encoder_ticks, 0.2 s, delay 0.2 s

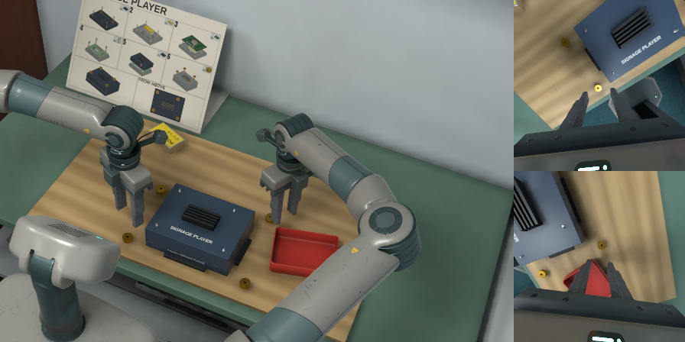R joints 111 29 -109 90 -73 81 -6, 657 -162 882, 1 0 -100, 88 -47 1, 38. L joints 113 37 -98 123 -72 85 59, 477 141 913, 0 0 -100, -42 -91 0, 54. Torso joints 542. Base. Camera -455 -482 2214, 65 23 -72, 40 -91 7
3305,2383,804,3071,1222,2970,1980,38,3332,2469,930,3449,1228,3014,2718,54,542,0,0,2048

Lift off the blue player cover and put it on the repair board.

3342,2489,791,3162,1220,2986,1964,38,3343,2361,1010,3294,1283,3099,2385,54,542,0,0,2048
